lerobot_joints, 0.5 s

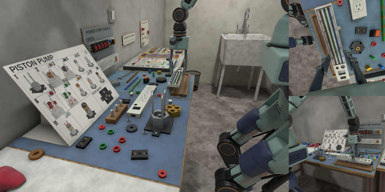R joints 44 45 23 110 -31 32 -97, 446 -200 73, 0 0 -100, 99 12 0, 53. Torso joints 362. Base. Camera 238 710 368, 37 -82 -44, -92 -40 -3
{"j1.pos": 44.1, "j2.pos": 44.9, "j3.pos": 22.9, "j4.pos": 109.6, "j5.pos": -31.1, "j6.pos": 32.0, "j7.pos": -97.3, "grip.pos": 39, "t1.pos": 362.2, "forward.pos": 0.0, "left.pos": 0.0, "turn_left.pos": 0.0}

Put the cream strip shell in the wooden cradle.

{"j1.pos": 44.2, "j2.pos": 44.8, "j3.pos": 22.5, "j4.pos": 110.4, "j5.pos": -31.4, "j6.pos": 31.1, "j7.pos": -97.1, "grip.pos": 34, "t1.pos": 362.3, "forward.pos": 0.0, "left.pos": 0.0, "turn_left.pos": 0.0}
